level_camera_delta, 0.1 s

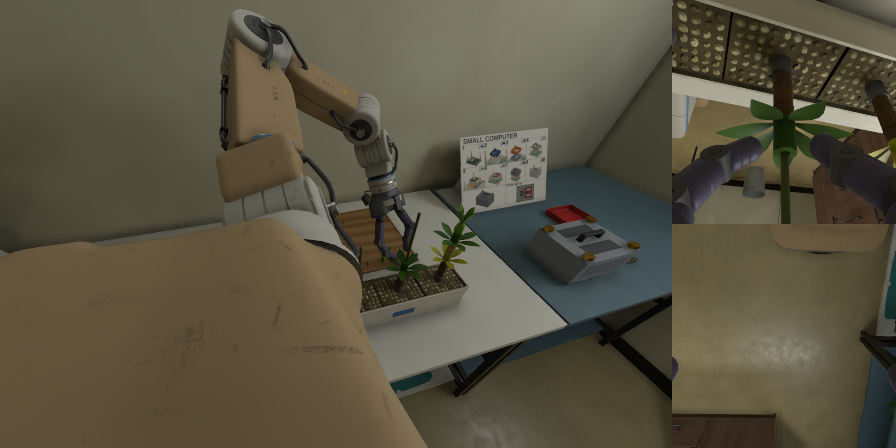R 380 308 -185, 0 100 0, -23 0 97, 126, tips 0 -74 146, 0 74 147. L 146 414 390, 29 87 -41, 82 0 57, 29, tips 0 24 146, 0 -21 146. Base. Head 77 40. Camera 615, 0 65 76, 100 0 0

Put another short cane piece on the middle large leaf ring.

R500500500t500500500i500500500 L471489532500498500501t500500500i500500500 E500500
